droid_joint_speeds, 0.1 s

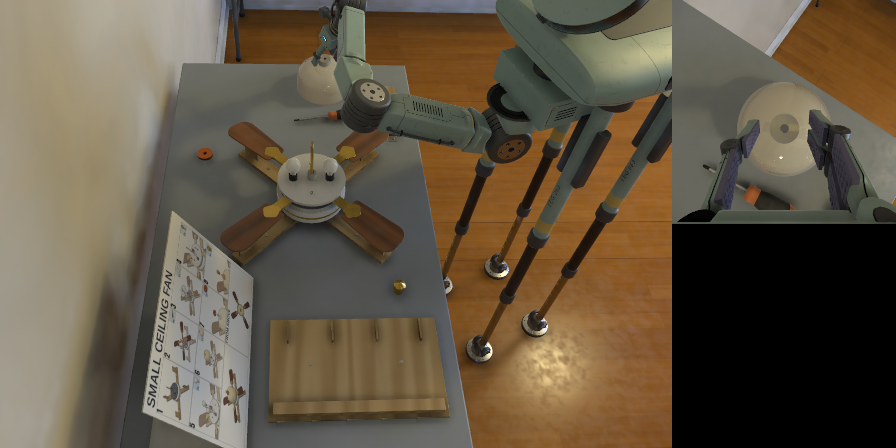R joints 12 105 86 101 89 73 -39, 468 -548 897, 10 -39 -91, -97 -24 0, 60. Torso joints 588. Base. Camera 1072 823 2042, -27 -54 -79, -92 39 5

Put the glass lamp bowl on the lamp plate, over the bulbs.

[0.00, 0.01, -0.01, -0.01, -0.01, 0.01, 0.00, 0.77, 0.000, 0.000, 0.000, 0.00]
